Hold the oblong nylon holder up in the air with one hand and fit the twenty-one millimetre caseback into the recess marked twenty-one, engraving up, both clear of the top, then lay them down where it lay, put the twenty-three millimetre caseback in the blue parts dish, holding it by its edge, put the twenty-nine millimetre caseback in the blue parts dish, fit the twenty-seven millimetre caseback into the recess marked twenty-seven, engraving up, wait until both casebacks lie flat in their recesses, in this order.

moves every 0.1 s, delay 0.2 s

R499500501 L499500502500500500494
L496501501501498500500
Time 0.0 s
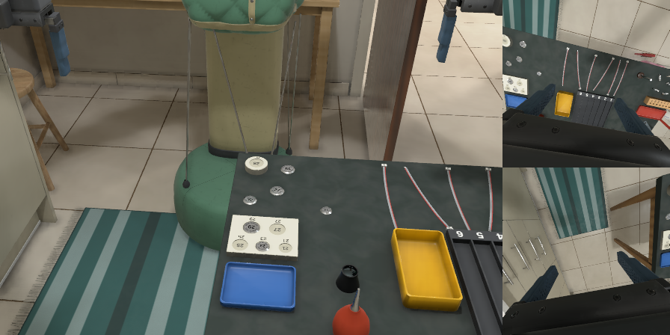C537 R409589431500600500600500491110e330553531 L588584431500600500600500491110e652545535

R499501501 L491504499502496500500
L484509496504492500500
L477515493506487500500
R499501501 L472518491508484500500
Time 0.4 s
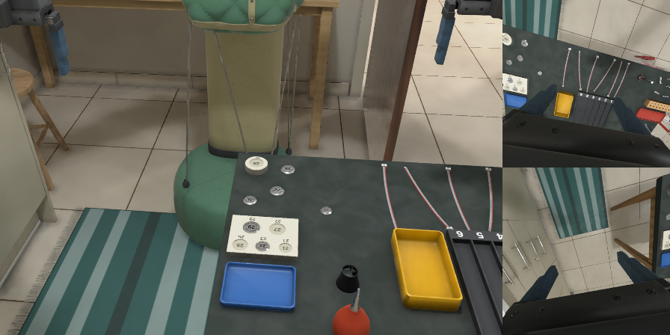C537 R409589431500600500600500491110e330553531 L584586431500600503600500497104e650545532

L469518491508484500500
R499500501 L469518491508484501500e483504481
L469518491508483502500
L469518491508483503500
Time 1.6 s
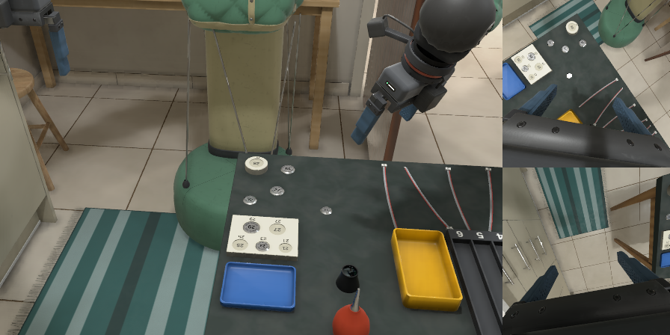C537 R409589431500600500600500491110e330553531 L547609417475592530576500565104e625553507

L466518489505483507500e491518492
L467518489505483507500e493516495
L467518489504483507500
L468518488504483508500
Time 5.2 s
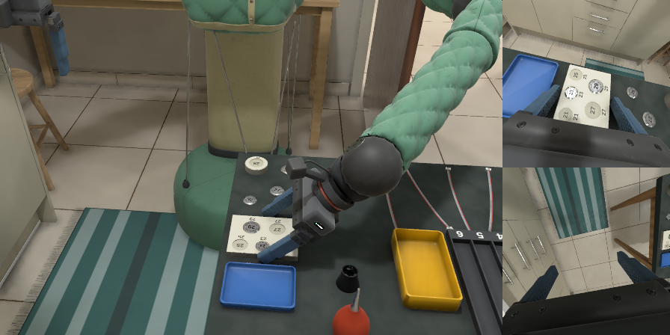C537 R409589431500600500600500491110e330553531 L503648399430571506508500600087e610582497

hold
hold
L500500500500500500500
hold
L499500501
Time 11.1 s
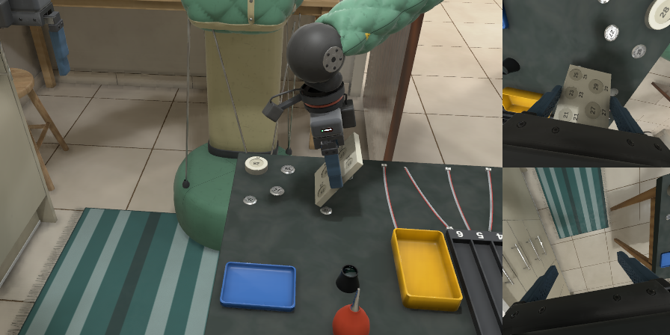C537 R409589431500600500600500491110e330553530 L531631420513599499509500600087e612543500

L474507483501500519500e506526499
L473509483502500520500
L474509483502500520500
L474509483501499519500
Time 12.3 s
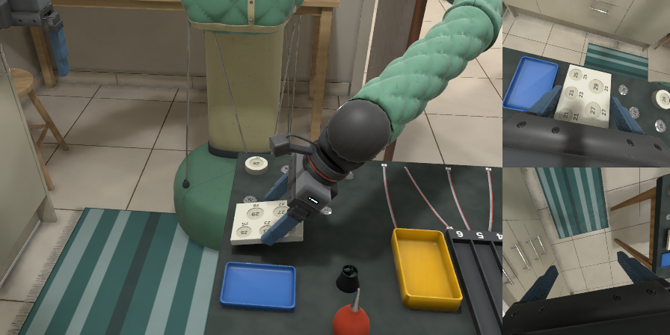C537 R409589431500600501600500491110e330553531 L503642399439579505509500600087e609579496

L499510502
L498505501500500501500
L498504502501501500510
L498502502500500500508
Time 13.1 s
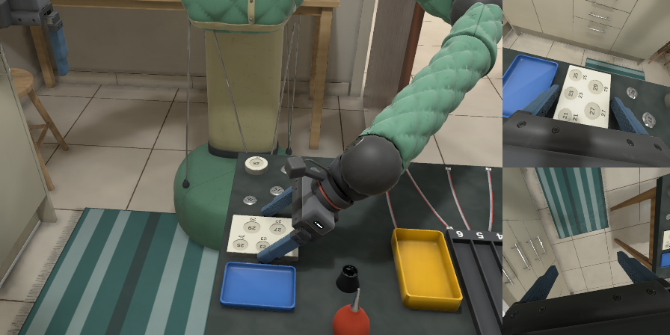C537 R409589431500600500600500491110e330553531 L503648399430571505508500600095e610586498

hold
hold
hold
R504503500501503500485 L499490501
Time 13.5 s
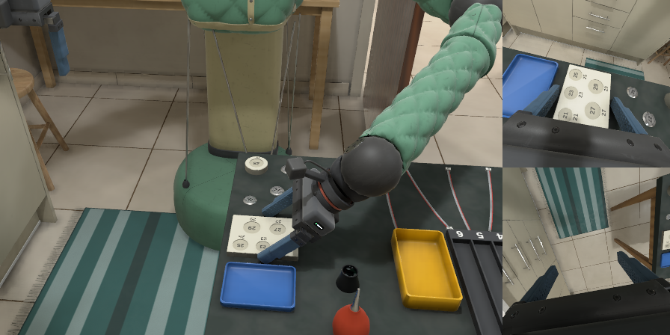C537 R409589431500600501600500491110e330553530 L503648399429571506508500600095e610587498

R509506498502506499500 L500481502500501499500
R518511496505510499500 L505477505499505495500
R523515493507514498500 L510482509499510491460
R529518491508516498500 L513487510498513489460
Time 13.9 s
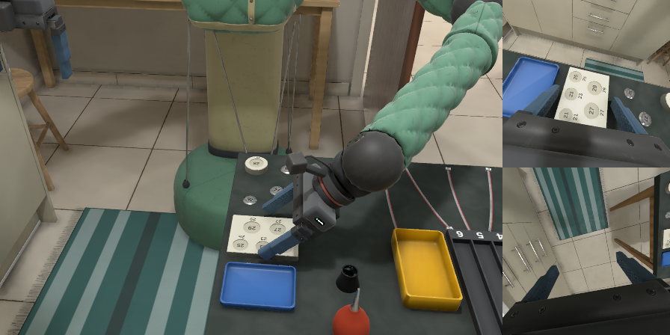C537 R413591430501600504599500483095e333554527 L504642400432573508511500599095e610583498

R530518491508517498500 L514493511497514487460e500482499
R531518492508517497500 L515495511496514487460e500481498
R531517492507517496500 L515495512496514487475
R530517492507516496500 L515496512496514487500
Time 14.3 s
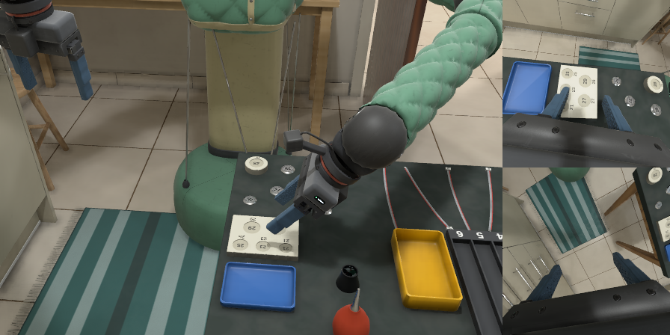C537 R424598426505599514593501462095e343557518 L509638403445582515528501596055e609574496

R530516492506517495500 L515493511495515487500
R530517492506517495500 L515497512494515488500
R530517491506517494500e532511480 L515501513493515488500
R532518490506517494500 L516505513492515488500
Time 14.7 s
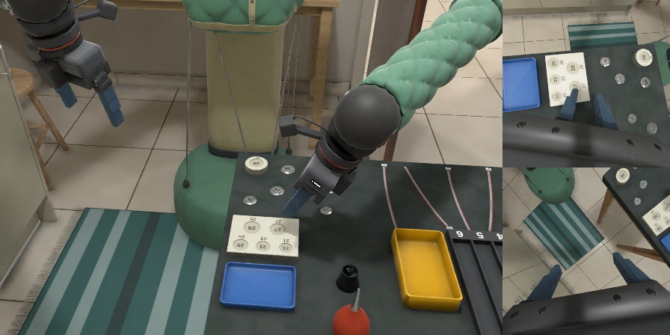C537 R438605422515596522581501441095e352563512 L516637407464591519547500588030e610567496

R532517489505517494500 L516507511492514489500
R532518489505517493500 L516509511492515490500
R532517489505517492500 L516508511492515490500e513493508
R532517488504517492500 L515507511491514491500
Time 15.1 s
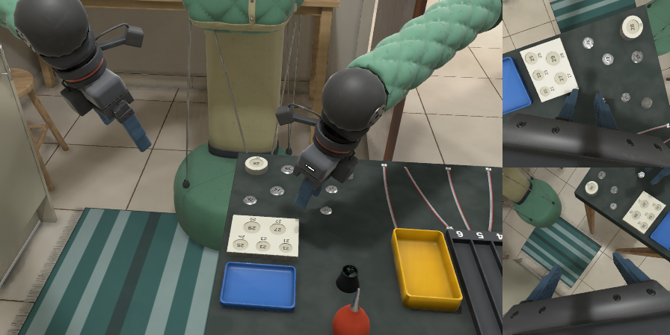C537 R453613417531592525562501421095e360569507 L524640413485598513567500575030e612563498

R532518489504517492500 L513506510491513492500
R531516489503517492500 L510504508493510494500
R532517489503517492500e526514489 L506502506495507496500
R532516488502517492500 L504502504497504497500
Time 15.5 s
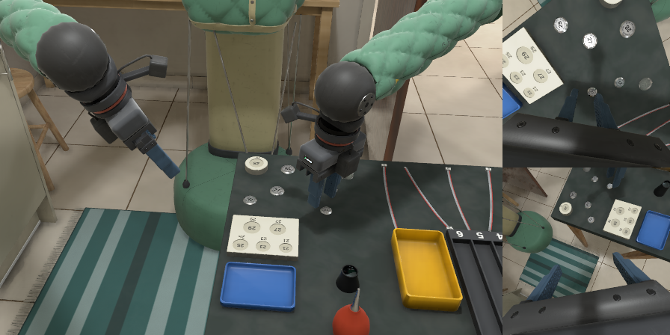C537 R467620412546586521541501409095e365577505 L530642416497600503579500561030e617559500

R531517487501517491500
R531517487501517491500 L499500501500501499500
R531517487501517491500 L499500501
R531516487500517491500
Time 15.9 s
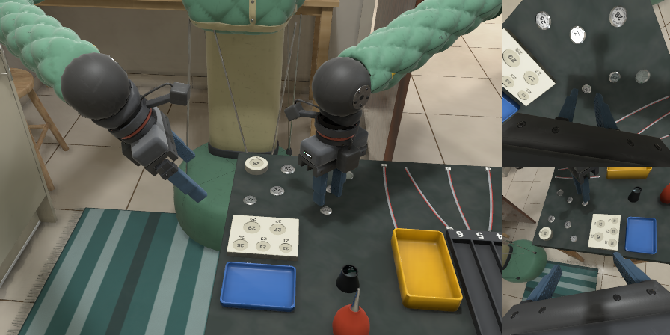C537 R480627406560579511517501402095e370584503 L531643417500600500582500558030e617559501

R528514488499516492500
R521510491499512494500
R514508495499508496500
R506504498499504497500
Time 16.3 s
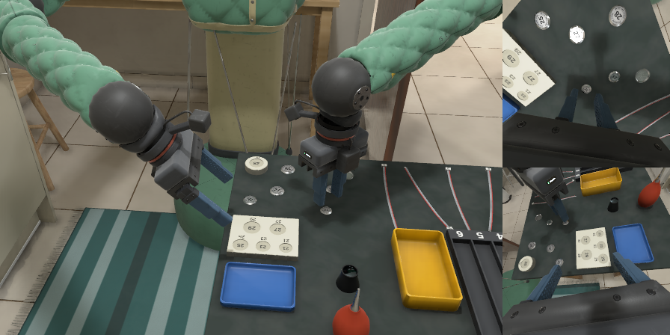C537 R492632401568573498497501400095e373591503 L532643417500600500582500557030e617559501

R503502499499502498500
hold
hold
hold
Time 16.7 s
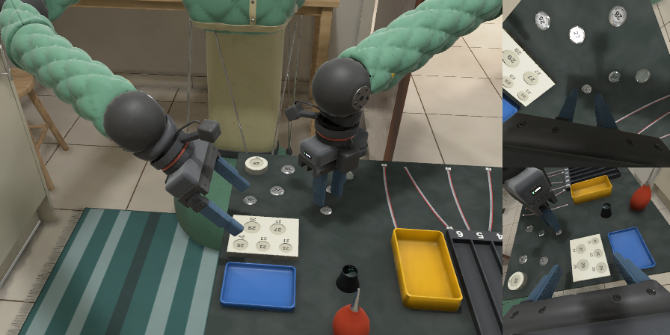C537 R495634400571571494491500400095e374592503 L531643417500600500582499557030e617559501

hold
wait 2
R498501502
hold
hold
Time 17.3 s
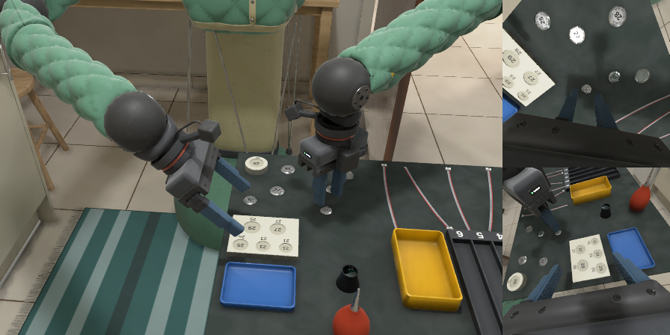C537 R495634400571571494491500400095e374592503 L531643417500600500582500558030e617559501

hold
L499506501
L499513501
L499517501
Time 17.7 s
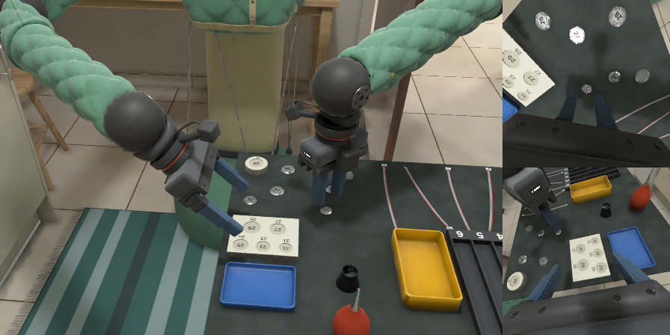C537 R494634400571571494491500400095e373592503 L531644417500600500582499558030e617559501

L499515500
L499510500
L499506501
L499503502
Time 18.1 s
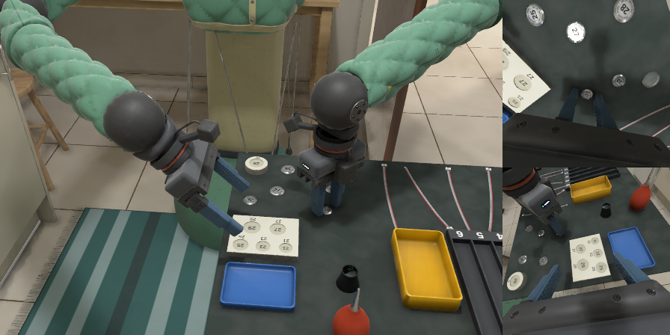C537 R495634400570571494491500400095e374593503 L531650417500600500582499558030e617562500

L499502502
hold
hold
hold
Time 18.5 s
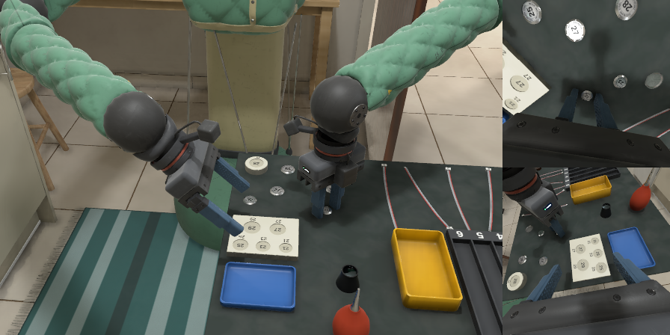C537 R494634400571571494491500400095e373592503 L531650417500600500582500558030e617563500

hold
L499502501500500500488
hold
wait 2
L499502501500500500497
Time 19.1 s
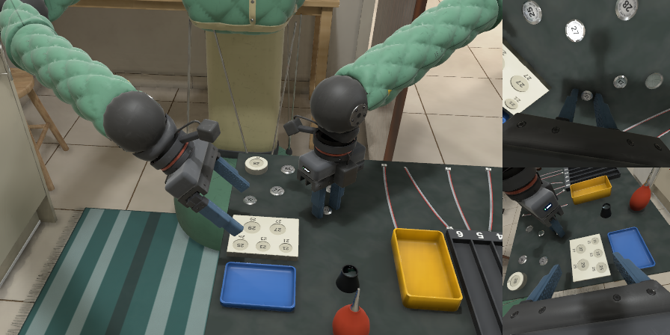C537 R494634400571571494491500400095e374593503 L531650417500600500582500558020e617563500

hold
R500502501 L499501501
R503508501 L498496500500501500500
R506517500500501500500 L497488498500502500500e503497502
R507524500 L495474494500506500500e501491501
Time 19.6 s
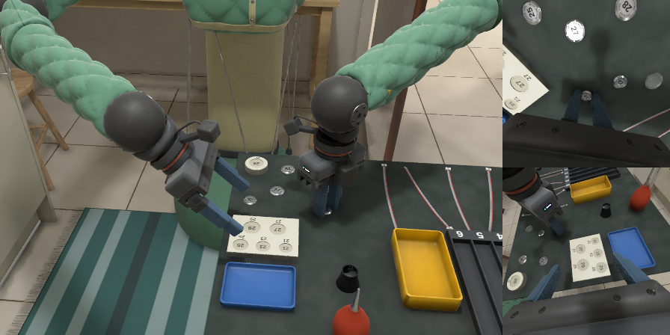C537 R495635400571571494491500400095e374593503 L531650417500600500582500557020e617563500

R507527501 L493464489499510500500e498490499
R506521502 L490462484499514500500e494491497
R504514502 L488468481500517499500
R500508501 L487476479500519499500
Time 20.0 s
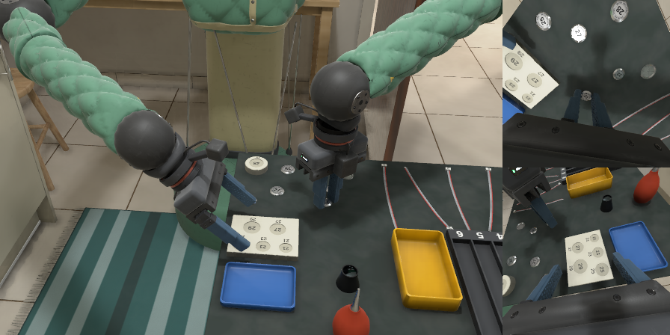C537 R498644399570571494491500400095e377598503 L530639413500600500587501549020e614557499

R499506501 L487483478500519500500
L488487479500519500500
L488488479500519500500
L488488478500519500500e483503492
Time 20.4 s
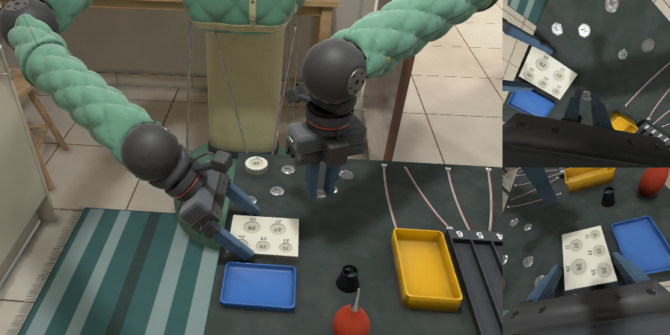C537 R499648400570571493491500400095e378599503 L525630404500600500597500524020e606555495

L489488480500517500500e483502492
L491490485499513500500
L493494491499509500500
L497496496499505499500
